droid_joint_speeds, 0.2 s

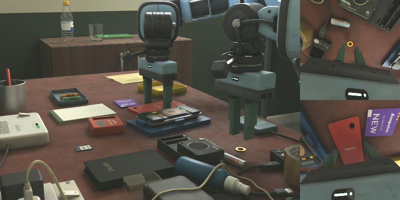R joints 112 27 -87 93 -101 89 -125, 537 -113 13, 0 -1 -100, 18 -98 1, 79. L joints 114 46 -86 107 83 -90 71, 506 223 42, 0 1 -100, 19 -98 -1, 27. Torso joints 314. Camera 954 828 300, -37 -89 -26, -92 39 0

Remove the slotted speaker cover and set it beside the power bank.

[0.04, 0.01, 0.03, 0.03, 0.04, 0.04, 0.01, 0.28, 0.05, -0.15, 0.04, -0.01, 0.05, -0.08, 0.13, 0.39, 0.000]
